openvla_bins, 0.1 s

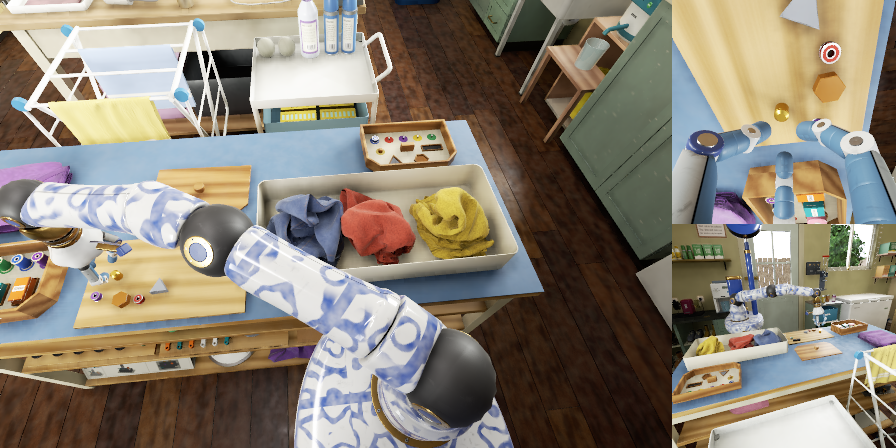R -510 91 721, -16 49 86, -57 67 -49, 29, tips 0 -23 146, 19 11 146, -19 11 146. Base. Camera 737, 0 -54 -84

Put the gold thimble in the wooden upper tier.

128 131 132 128 128 128 52 128 128 128 128 128 128 128 128 128 128 128 128
